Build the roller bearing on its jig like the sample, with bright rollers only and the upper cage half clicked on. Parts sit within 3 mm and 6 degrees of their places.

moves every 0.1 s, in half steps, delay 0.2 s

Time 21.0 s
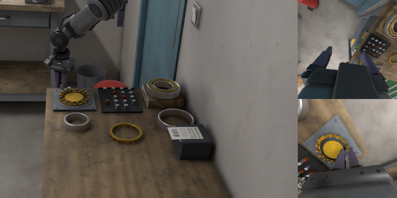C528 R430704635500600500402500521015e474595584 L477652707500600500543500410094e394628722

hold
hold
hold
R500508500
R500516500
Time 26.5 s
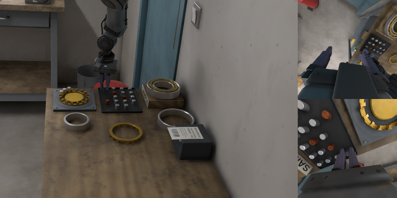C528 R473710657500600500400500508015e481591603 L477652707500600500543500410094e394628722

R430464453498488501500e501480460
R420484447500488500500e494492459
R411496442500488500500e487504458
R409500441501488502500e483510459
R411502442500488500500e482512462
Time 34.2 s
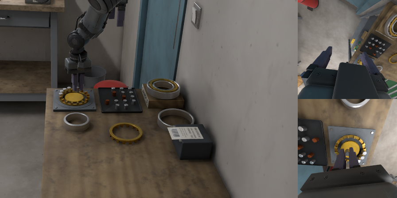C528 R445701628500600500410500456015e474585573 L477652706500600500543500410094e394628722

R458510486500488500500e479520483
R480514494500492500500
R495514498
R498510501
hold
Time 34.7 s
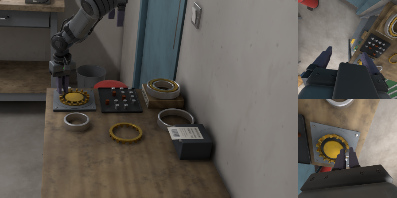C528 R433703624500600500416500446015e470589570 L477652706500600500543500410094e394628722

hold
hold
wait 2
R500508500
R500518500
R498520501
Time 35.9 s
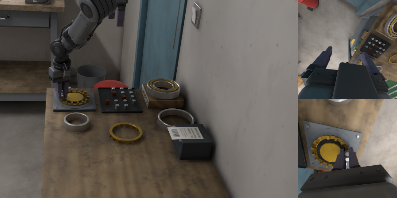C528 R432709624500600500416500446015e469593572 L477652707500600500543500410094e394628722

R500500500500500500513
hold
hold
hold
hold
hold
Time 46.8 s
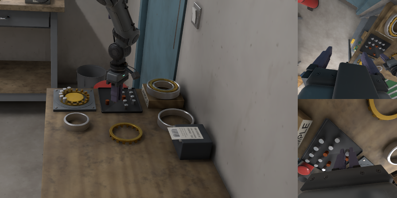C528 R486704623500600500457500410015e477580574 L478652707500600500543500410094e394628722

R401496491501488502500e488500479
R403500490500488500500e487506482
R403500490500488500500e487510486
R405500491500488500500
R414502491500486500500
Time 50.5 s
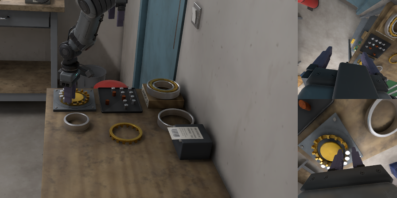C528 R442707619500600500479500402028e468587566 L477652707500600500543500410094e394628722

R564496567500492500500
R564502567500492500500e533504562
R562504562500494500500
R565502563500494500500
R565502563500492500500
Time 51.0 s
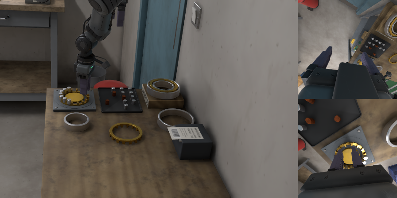C528 R456704634500600500485500401028e474587575 L477652706500600500543500410094e394628722

R564502565500492500500
R564504565500494500500
R563506563500494500500
R557508555499492498500e514502562
R546510547499492498500
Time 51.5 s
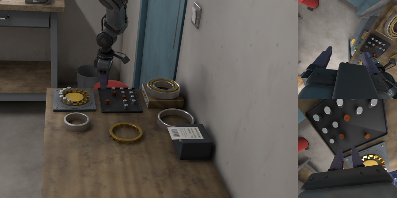C528 R474705651500600500492500400028e480588592 L477652707500600500543500410094e394628722

R530514530500494500500
R513518514500494500500
R504516503
R500512500
hold
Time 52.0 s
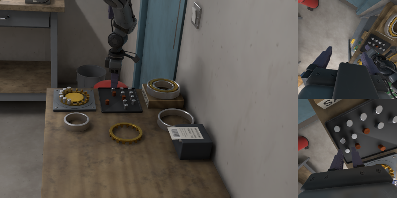C528 R483709660500600500498500400028e482590604 L477652706500600500543500410094e394628722

hold
hold
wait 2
R501512502500500500485
R501522502
R498518501
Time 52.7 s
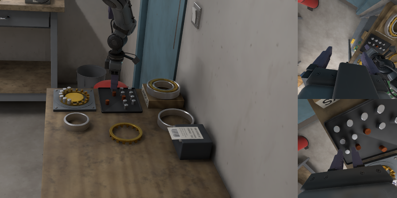C528 R483710660500600500498500400028e481591604 L477652706500600500543500410094e394628722

hold
hold
hold
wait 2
R500480500
R498460496
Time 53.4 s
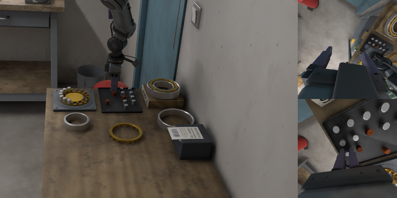C528 R483713660500600500498500400015e481593606 L477652706500600500543500410094e394628722

R487448482500496500500
R470448463500494500500
R452464445500492500500
R445482435500492500500e494480439
R440494433500494500500
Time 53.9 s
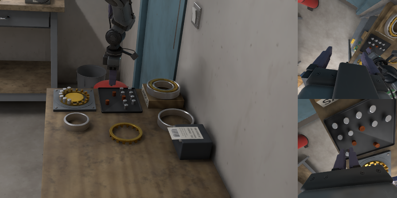C528 R480703656500600500501500400015e482587598 L477652707500600500543500410094e394628722

R442498432500494500500
R442502432501492502500
R442502432501492502500
R442500432498492501500
R440500433498492501500
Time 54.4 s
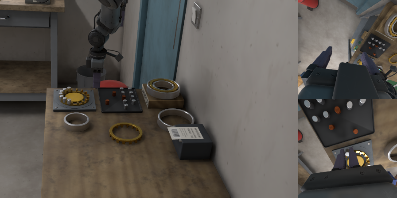C528 R464701638500600501508501400015e478584581 L477652706500600500543500410094e394628722

R448502440500492500500e475490452
R456506448500494500500e480492461
R471510467500494500500e484500475
R486514484500494500500e487508486
R496514495e490510493
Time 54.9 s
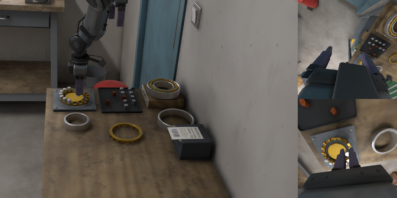C528 R449701621500600500515500401015e472582567 L477652706500600500543500410094e394628722

R500510500e493510494
R500506500
hold
hold
hold
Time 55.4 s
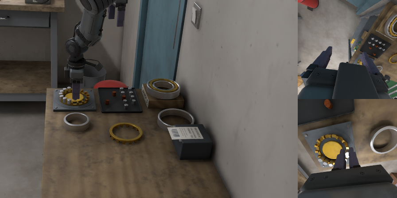C528 R447704619500600500517500402015e469584565 L477652706500600500543500410094e394628722

hold
R500508500500498500500
R500516500
R500520500
R501520502
R501516502
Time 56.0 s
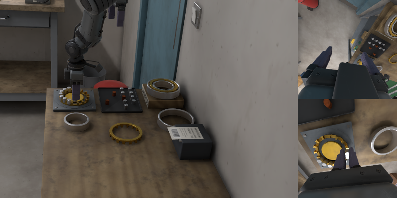C528 R447706619500600500518500402015e469585566 L477652706500600500543500410094e394628722

R500510500
hold
hold
hold
R500500500500500500513
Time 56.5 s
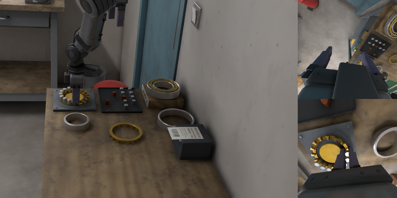C528 R447710619500600500518500402015e469587567 L477652706500600500543500410094e394628722

hold
hold
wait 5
R500482500
R508464503
R541472512
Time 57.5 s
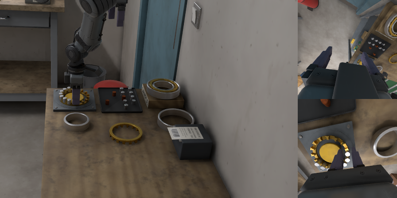C528 R447710619500600500518500402028e469587567 L477652706500600500543500410094e394628722

R575488524
R594496531
R596500530e525492535
R593504529e525494539
R594504531e523496540
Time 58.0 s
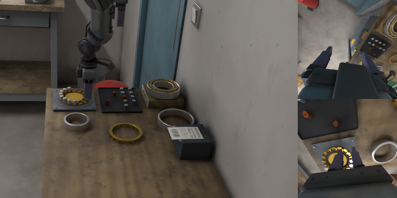C528 R464704624500600500518500402028e474583570 L477652707500600500543500410094e394628722

R594504531e521500541
R591506528e520502543
R581508526
R567510521
R541516512
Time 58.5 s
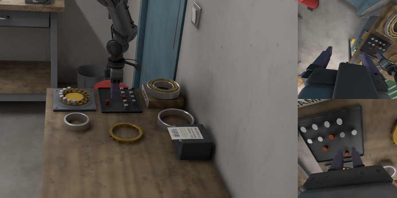C528 R487705632500600500518500402028e478583580 L477652706500600500543500410094e394628722

R518520505
R505516502
R500510500
R500506500
hold
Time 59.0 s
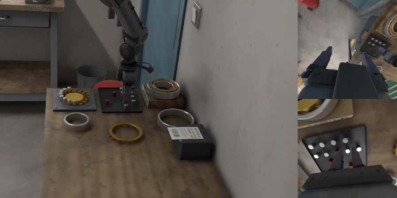C528 R497710635500600500518500402028e480586587 L477652707500600500543500410094e394628722

hold
hold
hold
R500512500500500500485
R500522500
R500516500
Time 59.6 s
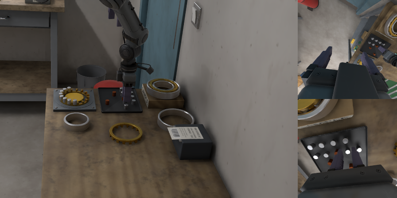C528 R497710635500600500518500402028e480586587 L477652706500600500543500410094e394628722

hold
R500502500
hold
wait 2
R500482500
R496462500
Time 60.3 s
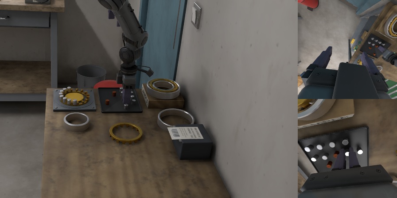C528 R497713635500600500518500402015e480588589 L477652706500600500543500410094e394628722

R478448504
R452446511
R428462516
R415482517e498496490
R409496518e498506501
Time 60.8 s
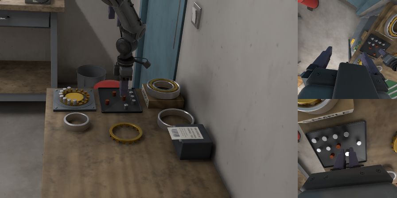C528 R492703636500600500518500402015e480582583 L477652706500600500543500410094e394628722

R410500520e496516506
R407500519e495520509
R408500521e496524515
R408502521e496528520
R412502519e496528524
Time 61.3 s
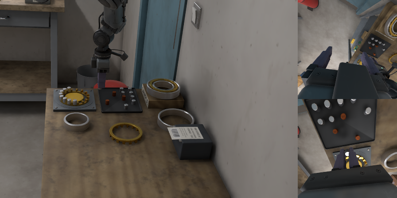C528 R468701641500600500518500402015e479585583 L477652706500600500543500410094e394628722

R420502518e494530525
R434504515e496526524
R459510511
R480514505
R494514501
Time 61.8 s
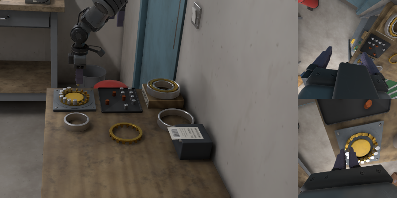C528 R445701646500600500518500402015e477593590 L477652707500600500543500410094e394628722

R497510499
hold
R500502500
hold
hold
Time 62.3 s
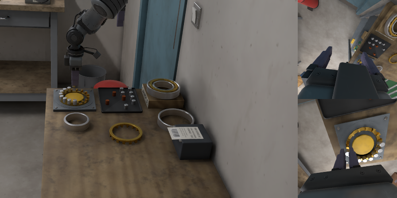C528 R442704647500600500518500402015e477595591 L477652706500600500543500410094e394628722

hold
R500508500
R500516500502502499500
R499520498
R501520497500500500500
R500514500
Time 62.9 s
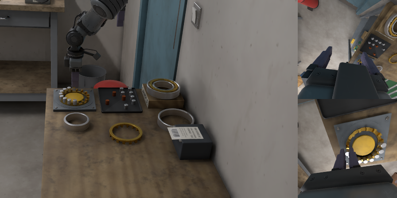C528 R442706647500600500518500402015e476596591 L477652707500600500543500410094e394628722

R499510503
hold
R500502500500500500497
hold
hold
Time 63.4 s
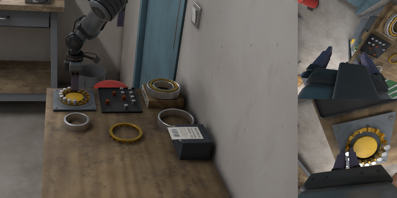C528 R442709647500600500518500402015e475597592 L477652706500600500543500410094e394628722

hold
hold
R500502500500500500513
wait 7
R500480500
R507464501500502500500
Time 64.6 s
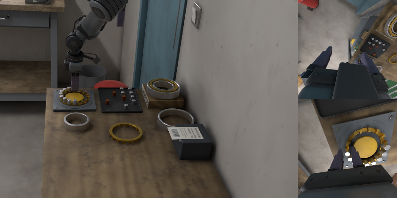C528 R442710647500600500518500402028e475598592 L477652706500600500543500410094e394628722

R545470506500506500500
R579486509500508500500
R598498512500508500500
R598502512500508500500e514476507
R597504510500508500500e514478511
